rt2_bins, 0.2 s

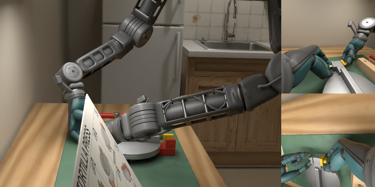R 394 -41 47, -45 85 -28, 35 -12 -93, 18, tips 15 23 124, 15 69 125, 7 44 65, -10 42 58. L 413 37 50, -11 -67 -74, -94 31 -13, 14, tips 16 -27 124, 16 -67 125, 7 -44 67, -10 -41 59. Base. Camera 742 1114 496, -38 -89 -25, -92 38 4

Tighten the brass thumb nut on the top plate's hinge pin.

0 128 128 128 120 109 128 205 128 128 128 128 129 128 128 128 130 128 127 130 129 127 128 133 147 128 217 128 128 128 127 128 128 128 128 128 128 128 131 128 128 128
